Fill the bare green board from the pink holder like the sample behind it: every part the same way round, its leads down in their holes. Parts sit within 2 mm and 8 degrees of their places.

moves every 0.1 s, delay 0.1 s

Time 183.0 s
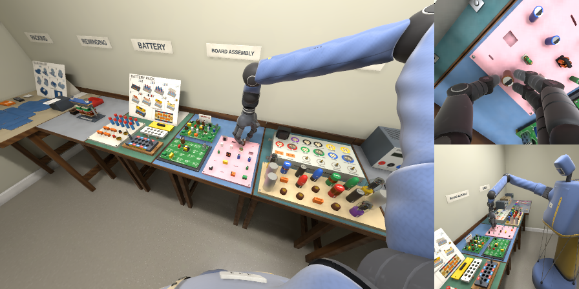C544 R537637408500600500409500458025t500475677i515523678m485523678e622511355 E493543

hold
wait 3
Rt500505500i500495500m500495500
R499499498
Rt500505500i500495500m500495500
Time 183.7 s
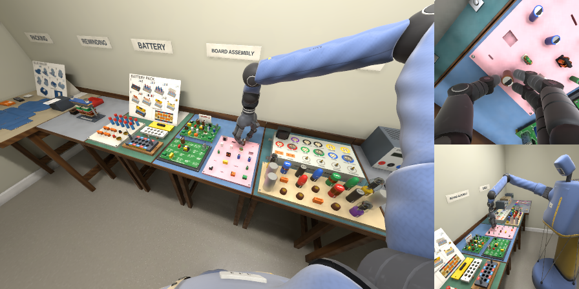C544 R537637408500600500409500458019t500479677i515520678m485520678e622511355 E493543

Rt500505500i500495500m500495500
R500498499t500499500i500499500m500498500
Rt500503499i500498499m500498499
R499496499
R498491499t500505498i500497499m500498499e499495499
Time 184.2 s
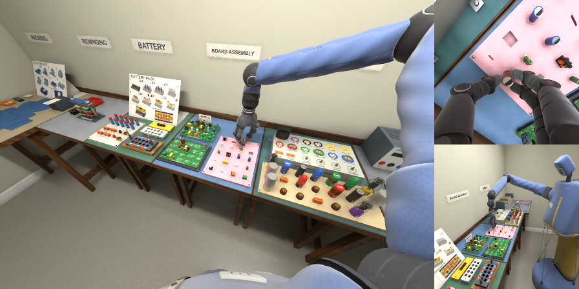C544 R537637408500600500409500458016t500479677i515518678m485518678e622511355 E493543

R493483499500494500500m500497499e495489499
R485477498500484500500t500504499e489486501
R474477498500473500500i500496499e480484505
R464481499500462500500e470483509
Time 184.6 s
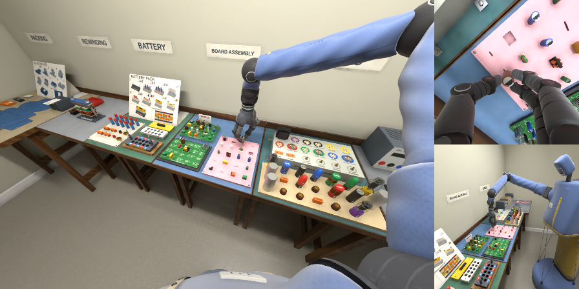C544 R532630408500600500418500443016t500480677i515519678m485518678e617504355 E493543

R459488499500455499500e464485511
R457493499500452500500e461488512
R456497498500451500500e461489511
R457499497500452500500e460489510
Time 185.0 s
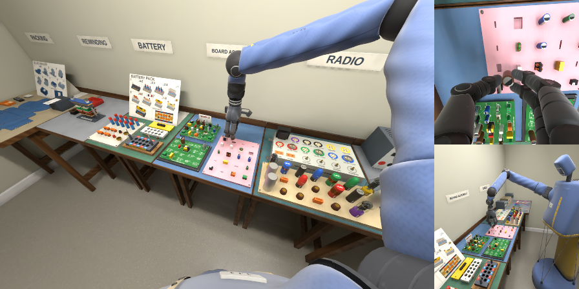C544 R515626408501600500472500404016t500480677i515518678m485518678e600497360 E493543

R457499498500452500500e460490509
R457498498500452501500e459490507
R457498498500452501500e458490506
R457498498500452500500e458490504
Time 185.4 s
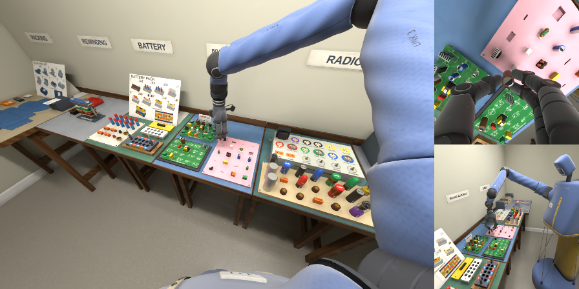C544 R496626407501600500544499410016t500480677i515518678m485518678e581491363 E493543

R457498498500451500500e456491503
R457500498500452501500e456492501
R457502498500452501500
R458505498500452501500
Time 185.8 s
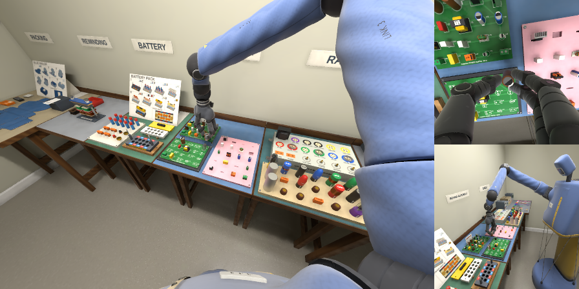C544 R478626407501600500593499463016t500480677i515518678m485518678e561487363 E493543

R460506499500456501500e462505503
R465508499500462500500e471515507
R473509498500469500500e482522511
R481508498500478501500e490520510
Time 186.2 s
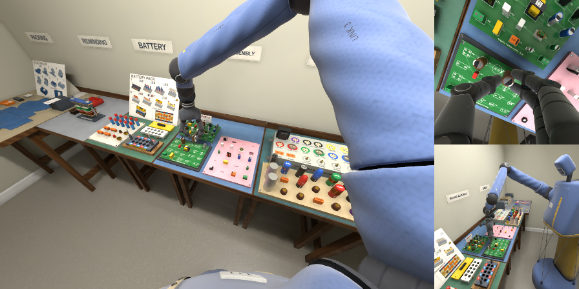C544 R462630407501600499597499525016t500480677i515518678m485518678e547491366 E493543

R489506499501487501500e493511505
R495504498501494500500e494507503
R497501498e497505502
Re499504502
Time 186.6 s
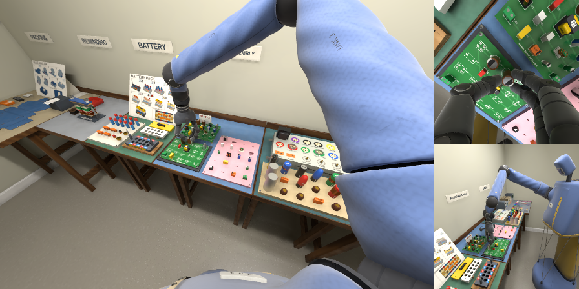C544 R458633407501600500591499542016t500480677i515518678m485518678e545493367 E493543

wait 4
R499499499
hold
hold
R499500498
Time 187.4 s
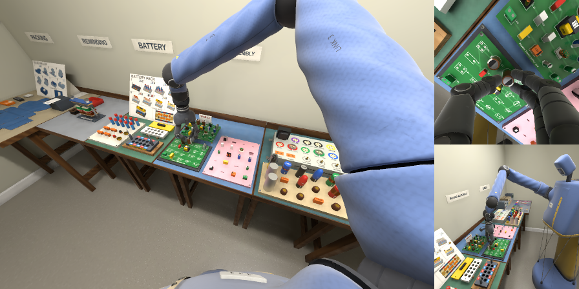C544 R457633407501600500591499542016t500480677i515518678m485518678e545494367 E493543

R499502498500499501500
R499505498
R500507499
R499506499
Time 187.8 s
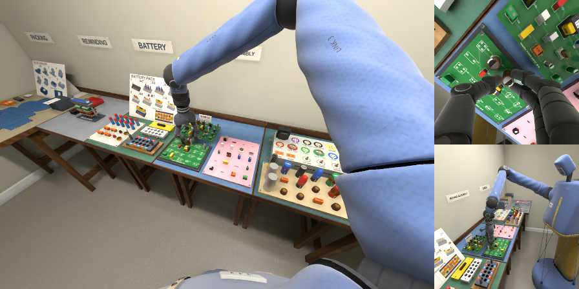C544 R457635407500600500591500542016t500480677i515518678m485518678e546495368 E493543

R499503499
hold
hold
R499500499
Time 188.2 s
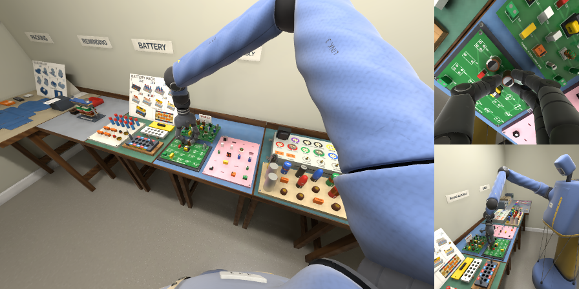C544 R457637407500600500591500542015t500480677i515518678m485518678e546496368 E493543

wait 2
Rt500502500i500498500m500499500
Rt500499500i500499500m500500501
Rt500498500i500502500m500502500
Rt500497500i500503500m500503500
Rt500497500i500504500m500504500
Rm500503500
hold
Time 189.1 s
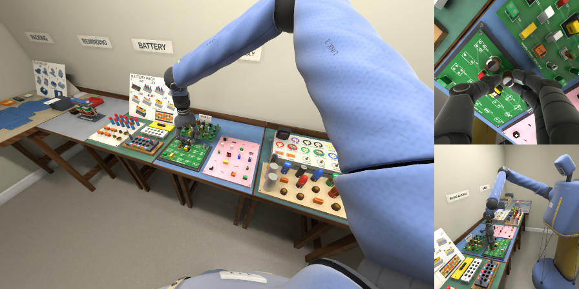C544 R457637407500600500591500542024t500476677i515522679m485522679e546496368 E493543

hold
R500495499
R500489498i500500499
R506484493501498500500
R515482485501494500500
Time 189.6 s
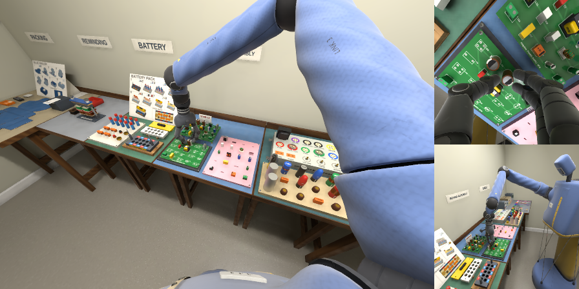C544 R458634406500600500590500543024t500476677i515522678m485522679e548493367 E493543

R528486474500489500500
R539493463499485499500e534482490
R546498458499483499500e539483489
R549501456499482499500e542485489
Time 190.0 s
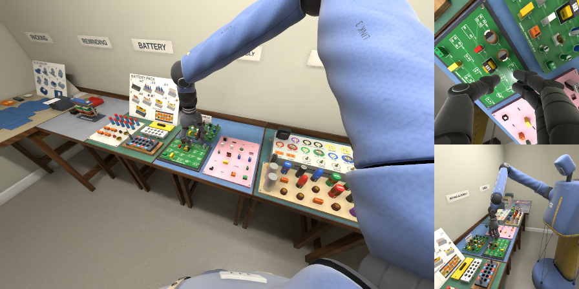C544 R472630394500600501581499558024t500476677i515522678m485522679e563484362 E493543

R550502455499481499500e543488489
R548503455499482499500e541491488
R548505456499482499500e541493488
R548505456499482499500e541496488
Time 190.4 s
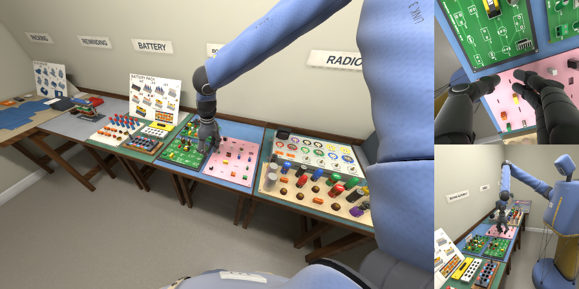C544 R493631375500600501562499579024t500476677i515522678m485522679e581479356 E493543

R544505459499483499500e545507492
R539505464499485499500e554528500
R530505472499489499500e552538505
R522504480499492499500e540535504
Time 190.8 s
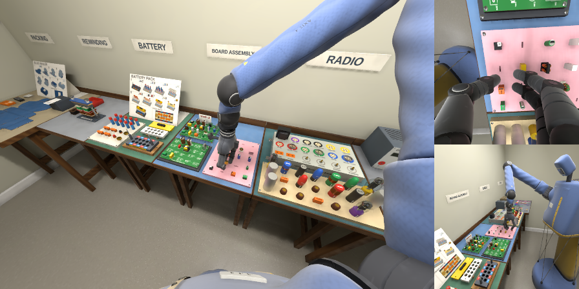C544 R512634358500600501541499591024t500476677i515522678m485522679e603488355 E493543

R512503487499495499500e524524503
R503501494e510512502
R500500497500499499500
hold
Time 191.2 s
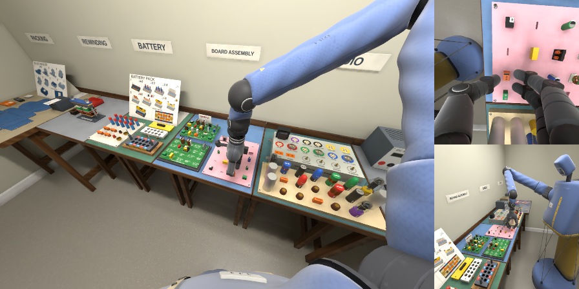C544 R516635354500600500535499594024t500476677i515522678m485522679e608493355 E493543

hold
hold
hold
R499499499
hold
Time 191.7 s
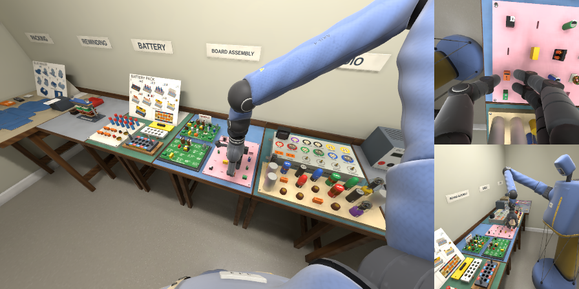C544 R517635354501600501534499594024t500476677i515522678m485522679e608493355 E493543

hold
R500504499
R500509499
R500511499
R499511499
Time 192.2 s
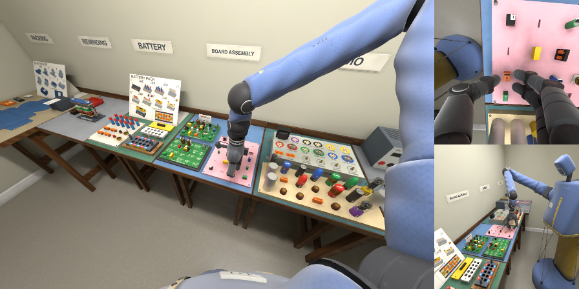C544 R517638354501600500534499594024t500476677i515522678m485522679e607496357 E493543

R499509499
R499504499
hold
hold
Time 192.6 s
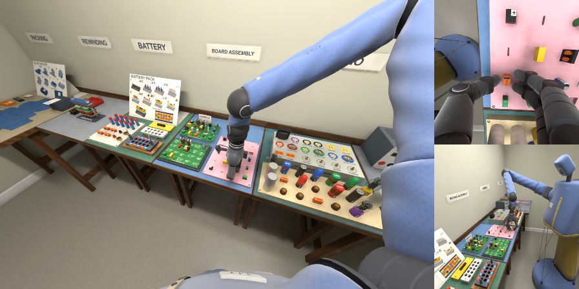C544 R517642354501600500534499594024t500476677i515522678m485522679e607498358 E493543

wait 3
R500499499t500506499i500496500m500494499
hold
Rt500506500i500496501m500494500
Rt500505500i500496500m500495500
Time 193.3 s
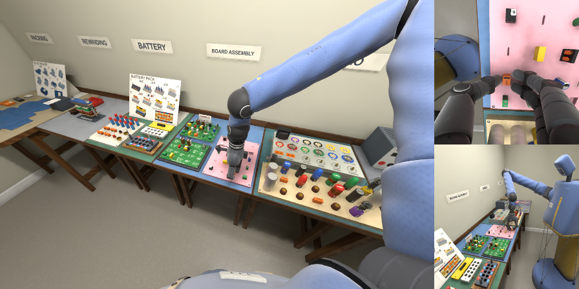C544 R517642354501600501535499594015t500481676i515519678m485518678e607498358 E493543

Rt500505500i500495500m500495500
Rt500499500i500494500m500501500
Rt500503499i500498499m500497499
Rt500504498
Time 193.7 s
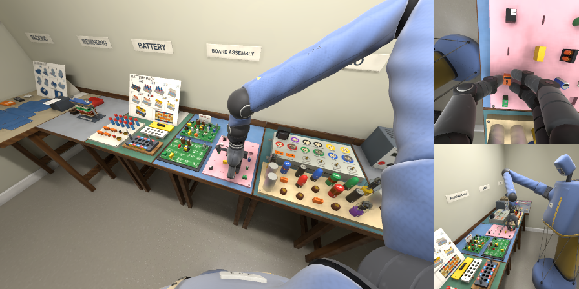C544 R517642354501600501535499594012t500482677i515516679m485517679e607498358 E493543

R499496499500501500500t500506498i500499499m500496499
R499491499i500498499
R494486500500506500500i500497499
R487482503500516500500e493489498
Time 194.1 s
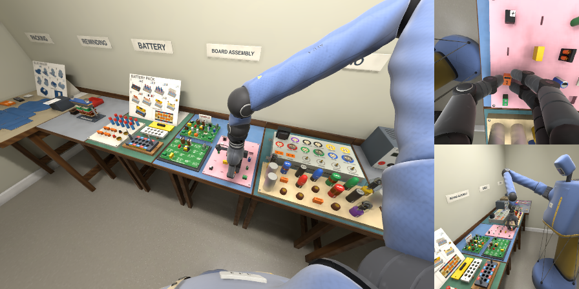C544 R517639354500600500536499593011t500483677i515517678m485516679e607496357 E493543

R478483507500527500500e484490502
R469490510500537500500e477498508
R465496511500543500500e473505512
R464498512501545500500e472508514
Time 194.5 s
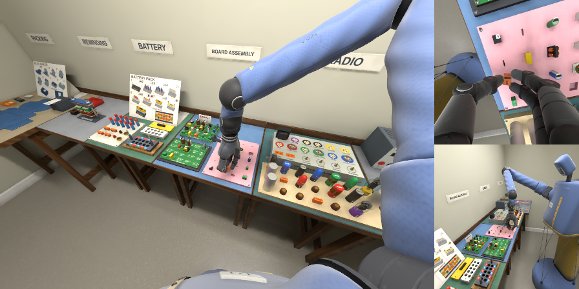C544 R506634358501600500574499567011t500483677i515517678m485516679e597494360 E493543

R464498512501546500500e473509514
R463499511501547501500e473510513
R464500511500547501500e473511512
R464500511500546501500e474511511
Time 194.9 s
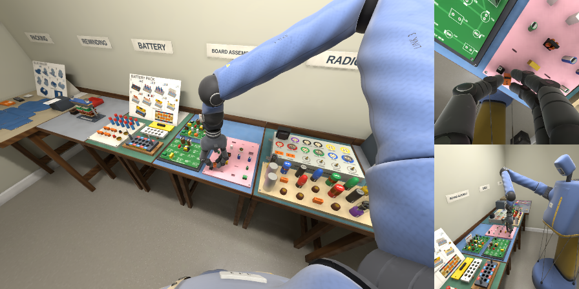C544 R491634363500600500600500504011t500483677i515517678m485516679e584497366 E493543

R464501512501546500500
R463501512501547500500
R462502512501548501500
R463503512501548500500e472519511
